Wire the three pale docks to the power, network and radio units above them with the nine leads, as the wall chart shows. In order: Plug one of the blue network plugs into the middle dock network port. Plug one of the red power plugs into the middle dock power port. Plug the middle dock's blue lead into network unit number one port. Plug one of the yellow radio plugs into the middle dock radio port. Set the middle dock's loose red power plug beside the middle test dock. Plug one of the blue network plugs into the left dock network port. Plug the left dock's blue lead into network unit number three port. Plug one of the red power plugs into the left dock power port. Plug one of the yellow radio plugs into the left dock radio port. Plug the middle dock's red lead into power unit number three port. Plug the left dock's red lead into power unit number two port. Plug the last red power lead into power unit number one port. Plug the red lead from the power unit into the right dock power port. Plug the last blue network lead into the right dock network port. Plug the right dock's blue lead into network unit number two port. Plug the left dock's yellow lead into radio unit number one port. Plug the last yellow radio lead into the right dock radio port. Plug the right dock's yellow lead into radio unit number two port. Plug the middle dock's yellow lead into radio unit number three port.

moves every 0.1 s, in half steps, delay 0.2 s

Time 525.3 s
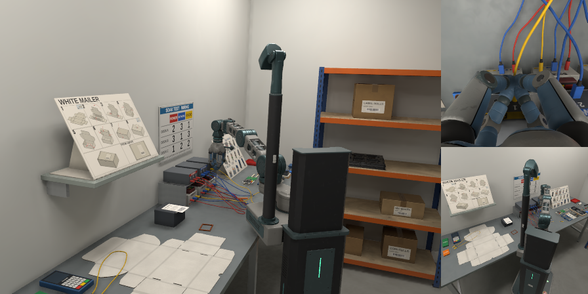C511 R493637802498600501407498464000t500492657i509500658m500507658r491500658e534580744

R509500496
R510500497
R512500499
hold
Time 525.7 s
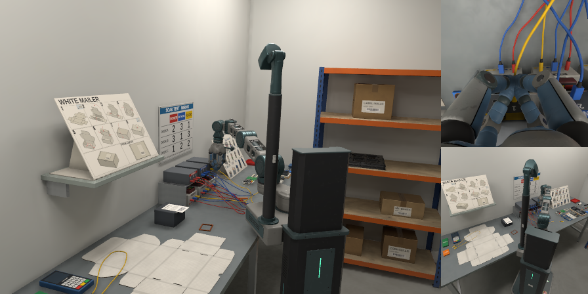C511 R493638802497600502407498463000t500492657i509500658m500508658r491500658e535582745

hold
Rt500532474i454500455m500453453r547500454
Rt500517487i471500477m500472477r529500477
Rt500497498i498500495m500500495r502500495
Rt500490501i509500500m500511500r491500500
Rr490500500
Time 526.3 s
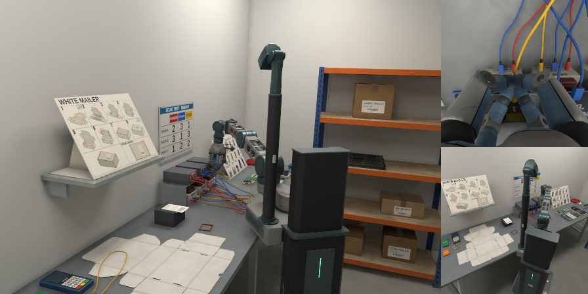C511 R494638802496600502407497463000t500492657i510500658m500508658r491500658e535582745

Rr493500501
R499500498
Rt500499500m500501500
R499500498
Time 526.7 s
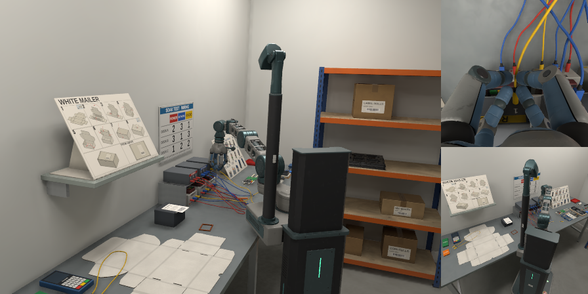C511 R495638802496600502407497463016t500482658i518500657m500517658r482500657e536582745

R498500501e491498491
Re481496479
Re482496478
R499498498e482496478
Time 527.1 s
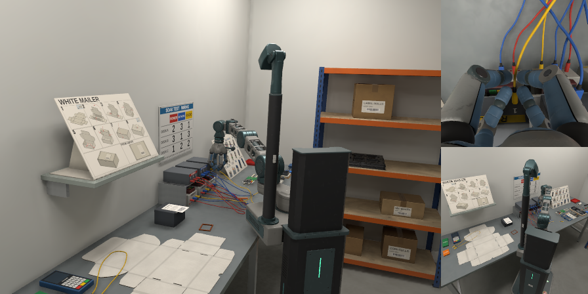C511 R495638802496600502407497463018t500482658i519500658m500518658r481500657e535582745

Re482496478
Re483494480
R500498500e486494483
Re487490485
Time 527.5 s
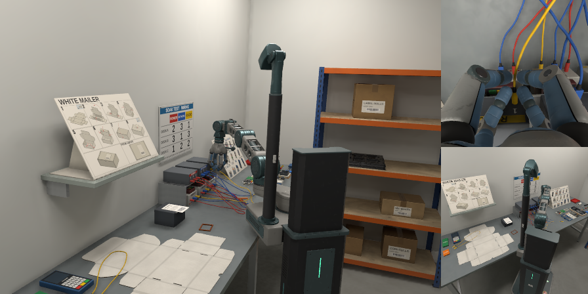C511 R495638802496600501407497463018t500482658i519500658m500518658r481500657e531580740

Re489484488
Re494480492
Re502476499
R500498503e508476504
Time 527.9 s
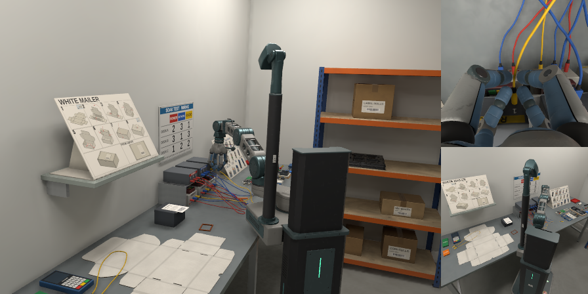C511 R495638801496600501407497463018t500482658i519500658m500518658r481500657e529577737

Re515478507
Re519482509
R502496499e521484509
R511484495e524478503
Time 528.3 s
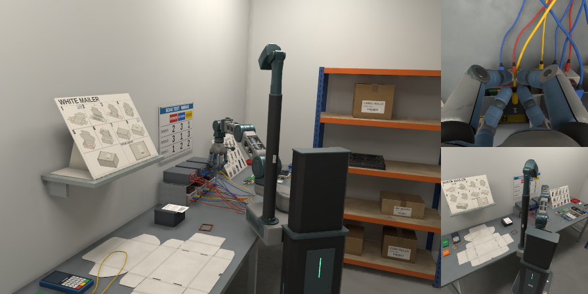C511 R495638802497600502407497463018t500482658i519500658m500518658r481500657e531572737

R519470489500498500500
R525462477500492503500
R527460462501486504500
R536456443501476504500
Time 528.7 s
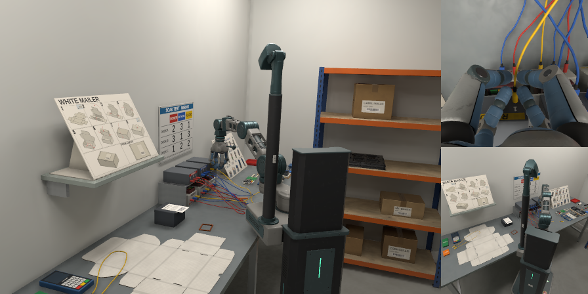C511 R497634801497600502407498463018t500482658i519500658m500518658r481500657e536567737

R539450423502466506500
R535450404500458507500
R526458388499454506500
R508472377498450504500
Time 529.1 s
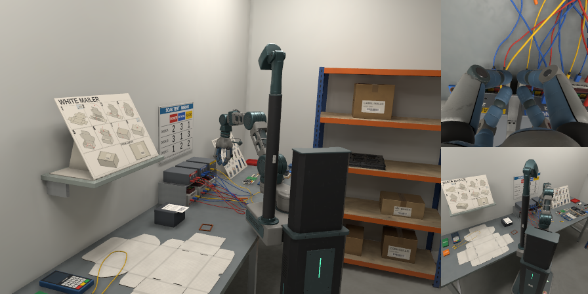C511 R504625789493600503415495448018t500482658i519500658m500518658r481500657e544552726

R494486370498450501500
R484494369498450501500
R481496369497450500500
R479498370496450501500
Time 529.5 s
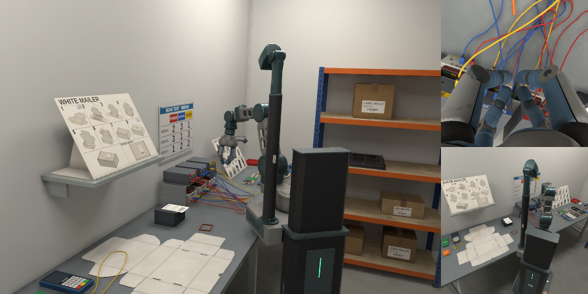C511 R506619764489599500438493422018t500482658i519500658m500518658r481500657e554540706

R478498369496450501500
R478498369497450500500
R478498369497450500500
R475498368496450501500e517502454
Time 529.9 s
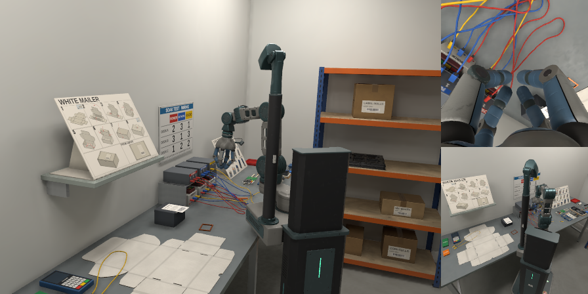C511 R502619736488599495470492405018t500482658i519500658m500518658r481500657e560538691

R474498369496452501500
R471498369498452501500
R470500372498452501500
R468500371497450500500
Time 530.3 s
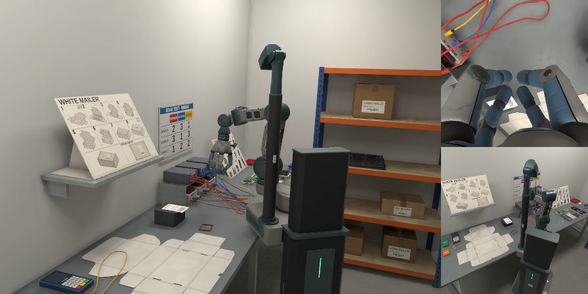C511 R497618708491599491506491401018t500482658i519500658m500518658r481500657e564538681

R466500372497450500500
R465502371496452501500
R463502372496452501500
R462502373497454500500
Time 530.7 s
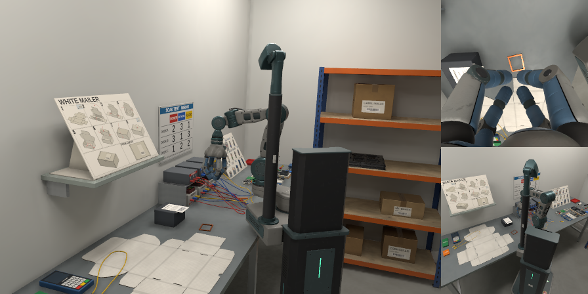C511 R491618681495599488541491409018t500482658i519500658m500518658r481500657e563539677

R462502373497454500500
R463502372496452501500
R465502378496454501500
R468502388498460501500
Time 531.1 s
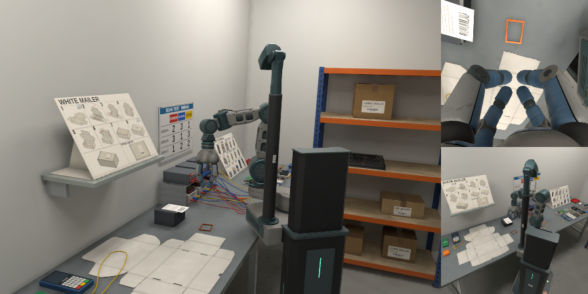C511 R483619654500599485569489428018t500482658i519500658m500518658r481500657e552538674

R472502405498466501500e445502453
R480500426498472501500
R486500449497480500500
R493500476
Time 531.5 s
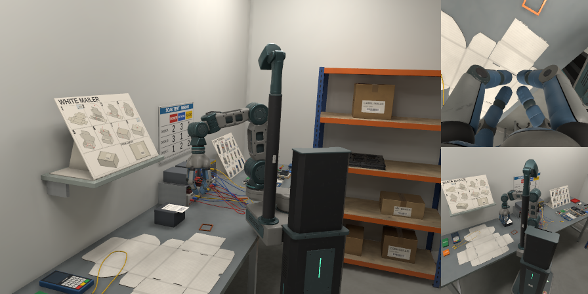C511 R477619630505599485587488453018t500482658i519500658m500518658r481500657e537538665

R498500494498498501500
hold
hold
R500500500 B499500498
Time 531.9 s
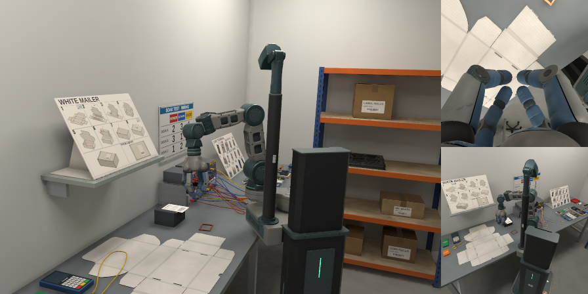C511 R475619623507599484591488461018t500482658i519500658m500518658r481500657e533538661

B494500491
B485500479
B475501468
B467501461
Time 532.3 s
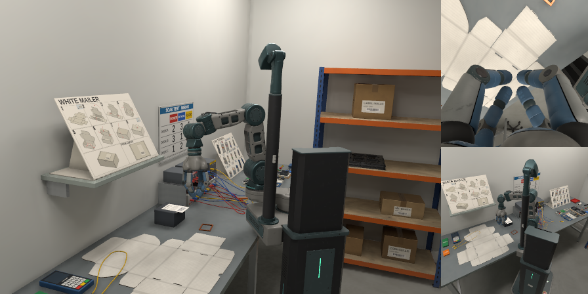C511 R475619624506599484591488460018t500482658i519500658m500518658r481500657e534538661

R500500500 B459501454
B454501445
B450502436
B449502432
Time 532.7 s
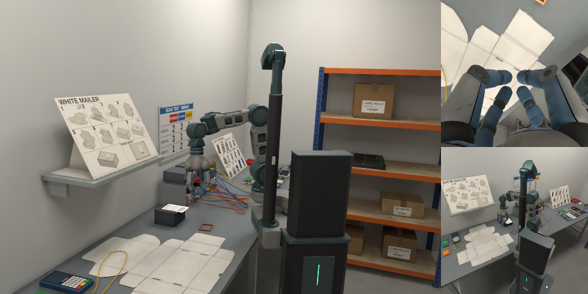C511 R476619626504599483584488447018t500482658i519500658m500518658r481500657e540538655

B450502433
B452502437
B457501442
B464501450
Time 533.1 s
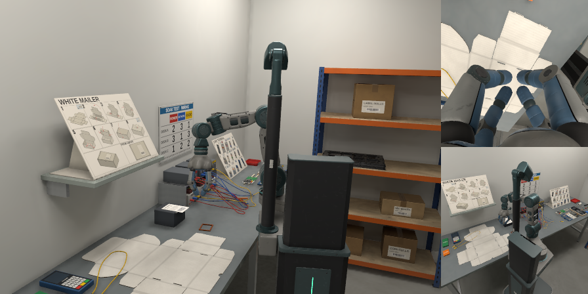C511 R479619628500599483571488430018t500482658i519500658m500518658r481500657e547538642

B472500461
B481500474
B491499487
R499500498 B495499495
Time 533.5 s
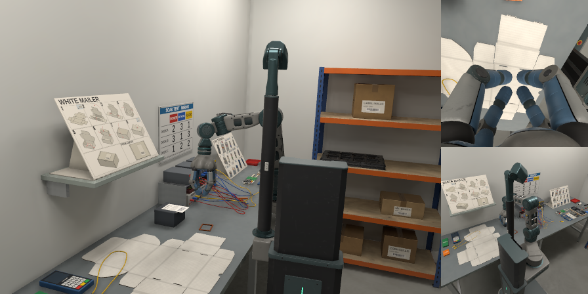C511 R481619629497599483559488420018t500482658i519500658m500518658r481500657e551538632

R500500500 B492499498
B484499497
B475499497
B467499497
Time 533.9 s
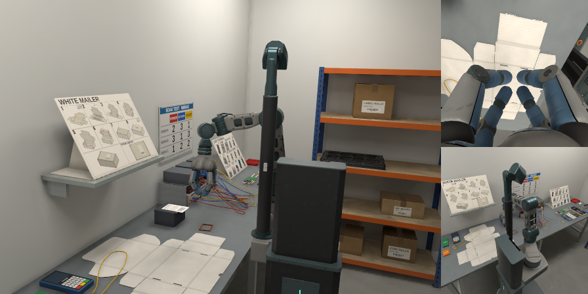C511 R481619627497599483557488419018t500482658i519500658m500518658r481500657e551538629

B461499497
B454500496
B448500496
B442500497
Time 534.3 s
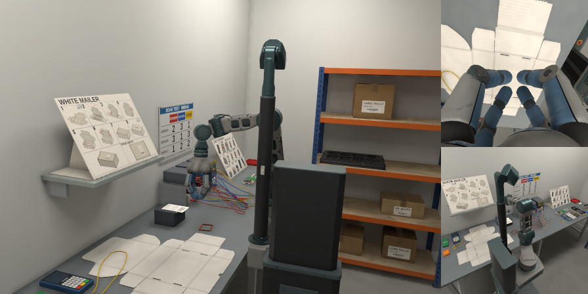C511 R477619614497599483557488419018t500482658i519500658m500518658r481500657e547538616

B438500497
B435500496
B433500496
B431500495
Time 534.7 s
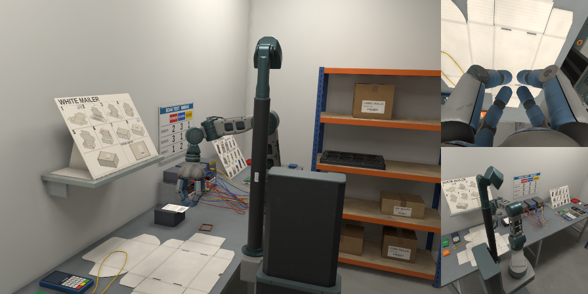C511 R470619591497599483556488418018t500482658i519500658m500518658r481500657e540538592

B430500495
B430500495
B432500495
B434500496
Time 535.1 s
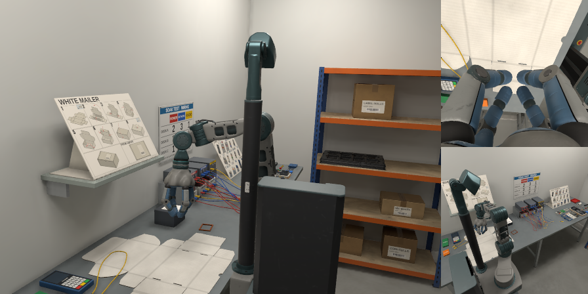C511 R461619564497599483555488417018t500482658i519500658m500518658r481500657e531538564

B438500496
B442500496
B447500497
B452500497
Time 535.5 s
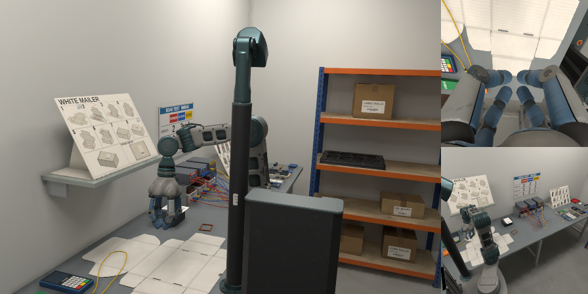C511 R452619537496599483554488417018t500482658i519500658m500518658r481500657e522538537

B459500498
B466500498
B473500499
B481500499
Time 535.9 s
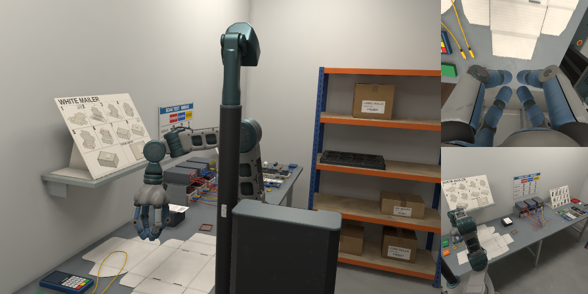C511 R445619518496599484553488416018t500482658i519500658m500518658r481500657e516538517

B490500499
hold
hold
hold
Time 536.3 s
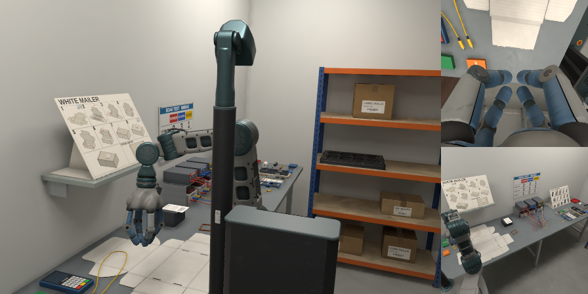C511 R443619510496599484553488416018t500482658i519500658m500518658r481500657e513538509

hold
R487514502500498503500 B500500500
R471528508497496507500
R455544510496494512500
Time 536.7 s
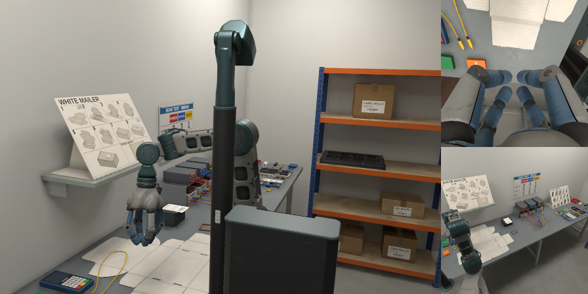C511 R443619510496599483553488416018t500482658i519500658m500518658r481500657e513538509

R443556513494492516500
R433568516494490519500
R422576518493490522500
R418580519492488523500
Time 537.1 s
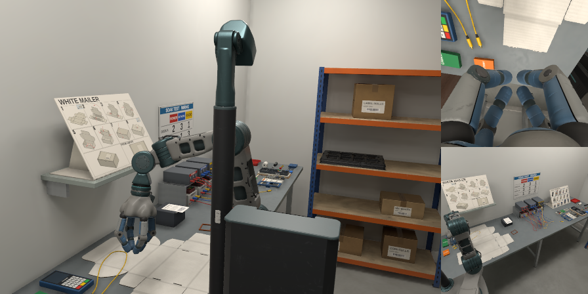C511 R434628512490597480558490419018t500482658i519500658m500518658r481500657e506540512

R419580521492488523500
R427574518493490522500
R437564515494492519500
R449548511496494515500
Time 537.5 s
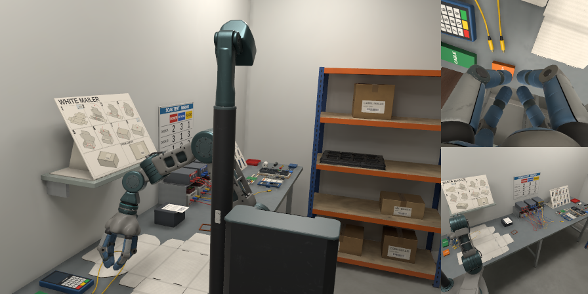C511 R417645516478594473566494425018t500482658i519500658m500518658r481500657e490548519

R463536509496494512500
R481518504
R494506502
hold
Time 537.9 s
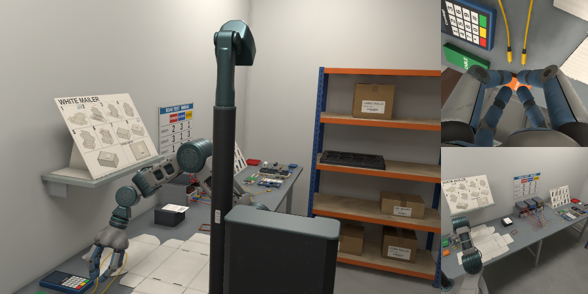C511 R405656518471590468570498429018t500482658i519500658m500518658r481500657e481557525

hold
R501514504507502490500
R501526512517504478500
R499534513520504473500
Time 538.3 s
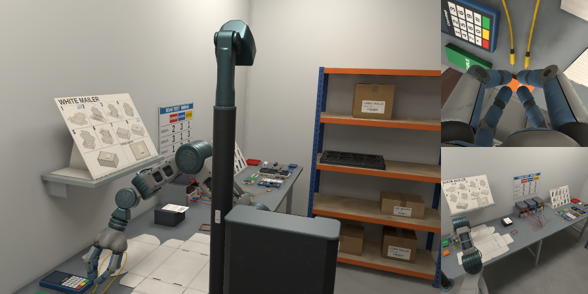C511 R404657519469590468571499429018t500482658i519500658m500518658r481500657e480558525

R499534513522504472500
R500534514522504472500
R501534512520502473500
R500532507515500480500
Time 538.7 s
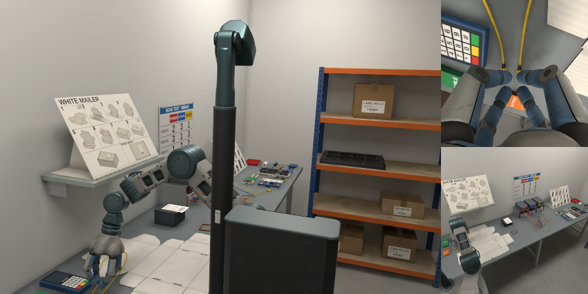C511 R405663522485597480568496427018t500482658i519500658m500518658r481500657e473561521

R501526504509500489500
R500524503
R500522500
hold
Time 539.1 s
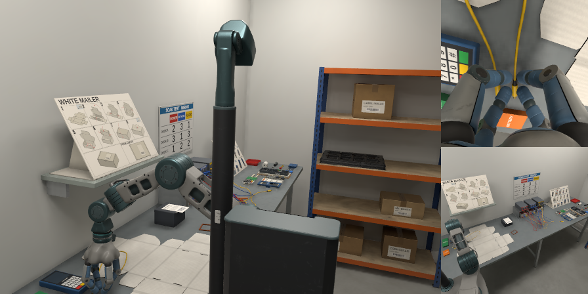C511 R405670524499600490567493426018t500482658i519500658m500518658r481500657e466567516

hold
hold
R502500499
R500496500t500504500i496500500m500495500r505500500
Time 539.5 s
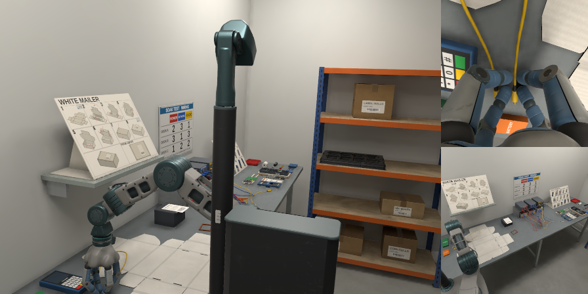C511 R405672524499600492567494426018t500482657i518500657m500518658r481500657e465569516

R500496500t500505500
R500496500t500505500i495500500m500494500r505500500
Rt500505500i495500500m500494500r505500500
Rt500505500i495500500m500494500r505500500
Rt500505500i495500500m500494500r505500500
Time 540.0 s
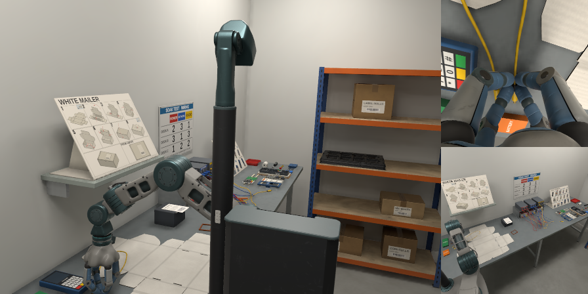C511 R405672524499600491567494426007t500487658i514500657m500513658r486500658e465568516

Rt500506499i494500499m500494499r506500499
Rt500508496i488500494m500487494r512500494
Rt500506497i492500496m500491496r508500496
Rt500506497i492500496m500492496r508500496
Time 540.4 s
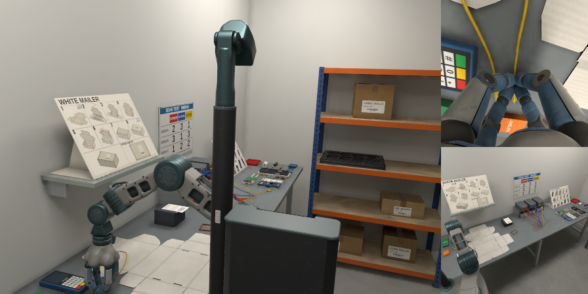C511 R405672524499600491567494426002t500490659i512500659m500510659r489500659e465568516

Rr507500496
Rt500505497m500493496
Ri493500496
Rr506500496
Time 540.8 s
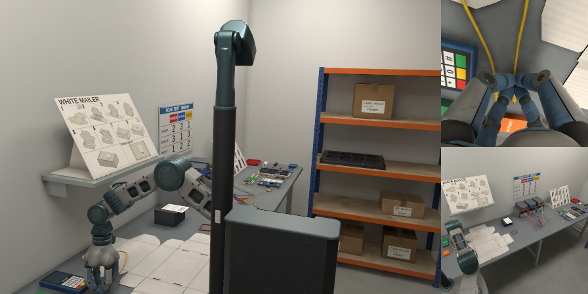C511 R405672524499600491567494426000t500490659i512500659m500509659r489500658e465568516

hold
Rr506500497
Rm500494496
Rt500504498r506500497
